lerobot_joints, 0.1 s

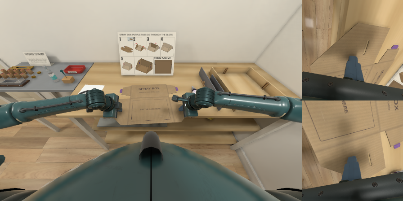R joints 71 53 -93 121 49 -66 -16, 447 -169 805, 41 13 -90, 91 1 42, 0. L joints 65 55 -87 121 46 -67 -17, 447 176 802, 43 -12 -89, 90 1 43, 0. Torso joints 340. Base. Head 0 49. Camera 108 0 1265, 66 0 -75, 0 -100 0
{"right_j1.pos": 71.3, "right_j2.pos": 53.2, "right_j3.pos": -93.2, "right_j4.pos": 120.9, "right_j5.pos": 48.7, "right_j6.pos": -65.8, "right_j7.pos": -15.8, "right_grip.pos": 0, "left_j1.pos": 65.2, "left_j2.pos": 54.6, "left_j3.pos": -87.3, "left_j4.pos": 121.4, "left_j5.pos": 46.2, "left_j6.pos": -67.1, "left_j7.pos": -17.3, "left_grip.pos": 0, "t1.pos": 339.9, "forward.pos": 0.0, "left.pos": 0.0, "turn_left.pos": 0.0, "pan.pos": 0.0, "tilt.pos": 48.6}

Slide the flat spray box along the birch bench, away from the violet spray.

{"right_j1.pos": 72.2, "right_j2.pos": 53.5, "right_j3.pos": -92.5, "right_j4.pos": 121.6, "right_j5.pos": 50.1, "right_j6.pos": -66.7, "right_j7.pos": -16.2, "right_grip.pos": 0, "left_j1.pos": 66.4, "left_j2.pos": 54.8, "left_j3.pos": -86.4, "left_j4.pos": 121.9, "left_j5.pos": 48.1, "left_j6.pos": -68.2, "left_j7.pos": -18.0, "left_grip.pos": 0, "t1.pos": 340.1, "forward.pos": 0.1, "left.pos": 0.0, "turn_left.pos": 0.0, "pan.pos": 0.0, "tilt.pos": 48.5}
